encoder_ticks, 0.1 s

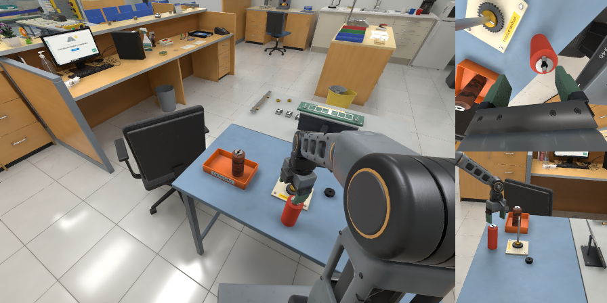R joints 6 6 120 1 54 -114, 420 -35 173, 0 1 -100, -95 -31 -1, 80. Torso joints 479. Base. Camera 23 168 694, 74 1 -67, 2 -100 0
2114,2115,3417,2056,2658,751,80,479,0,0,2048

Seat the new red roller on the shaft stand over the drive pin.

2145,2086,3455,2048,2655,777,80,479,0,0,2048
